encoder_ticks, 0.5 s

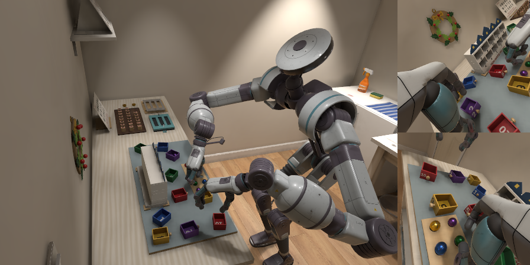R joints 93 37 -74 120 48 -67 36, 630 49 43, 1 2 -100, 71 71 2, 18, tips 24 32 133, 26 85 135, 9 54 93. L joints 49 60 -6 123 68 -71 5, 653 328 154, 13 -8 -99, -86 49 -15, 58, tips 21 -19 153, 30 -97 155, 6 -97 154. Torso joints 386. Base. Camera 972 1013 909, -29 -81 -51, -95 31 5
3102,2472,1202,3416,2598,1283,2458,18,24,32,133,26,85,135,9,54,93,2601,2734,1983,3452,2824,1243,2107,58,21,-19,153,30,-97,155,6,-97,154,386,0,0,2048

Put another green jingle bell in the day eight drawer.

3079,2473,1192,3407,2570,1305,2449,11,24,37,133,26,80,135,9,54,93,2601,2734,1983,3452,2824,1243,2107,58,21,-19,153,30,-96,154,6,-97,154,386,0,0,2048
